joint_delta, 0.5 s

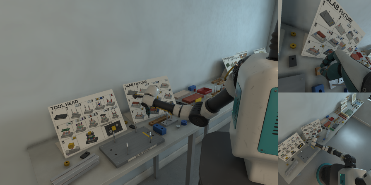R joints 26 28 69 -8 -76 58, 510 -546 104, 1 -2 -100, 41 -91 2, 4, tips 15 36 124, 23 53 125, 7 56 126, -10 43 56, -22 41 52. Torso joints 462. Base. Camera 145 490 664, 36 -87 -35, -93 -37 -4

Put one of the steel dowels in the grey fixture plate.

R502500497500501499496t499507498i499498499m499495498r500500500l501499501 B495505499
